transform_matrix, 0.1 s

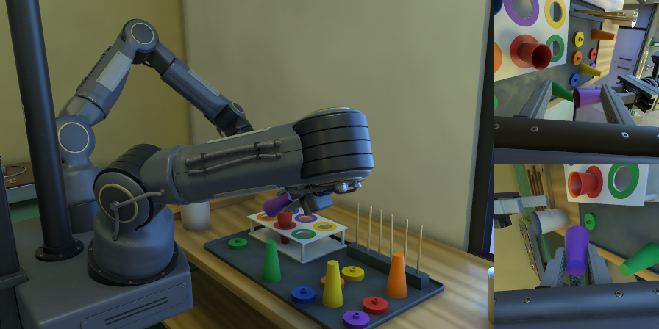R 447 -115 979, 0 83 -55, 0 -55 -83, 29. L 508 13 988, 1 -81 -59, 0 -59 81, 63. Base. Camera -244 -947 1380, 55 78 -28, 81 -58 -4
right matrix: 1.000 -0.002 0.002 0.447 -0.003 -0.553 0.833 -0.115 -0.001 -0.833 -0.553 0.979; gripper: 0.029
left matrix: 1.000 0.003 0.006 0.508 0.006 -0.589 -0.808 0.013 0.001 0.808 -0.589 0.988; gripper: 0.063
base: 0.000 0.000 0.000

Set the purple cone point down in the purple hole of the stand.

right matrix: 1.000 -0.005 0.001 0.445 -0.003 -0.412 0.911 -0.119 -0.004 -0.911 -0.412 0.990; gripper: 0.025
left matrix: 1.000 -0.004 0.001 0.491 -0.001 -0.449 -0.893 0.004 0.004 0.893 -0.449 0.996
